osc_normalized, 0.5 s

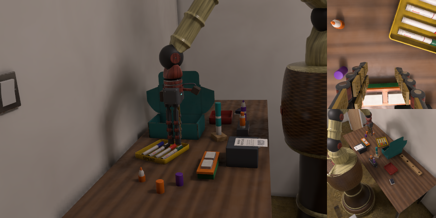R 589 344 128, 0 -1 -100, -6 -100 1, 50. Base. Camera 354 1453 531, 23 -94 -26, -97 -22 -7

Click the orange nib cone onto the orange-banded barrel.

[0.488, 0.501, -0.134, 0.002, 0.004, -0.001, 0.24, 0.000, 0.000, 0.000]
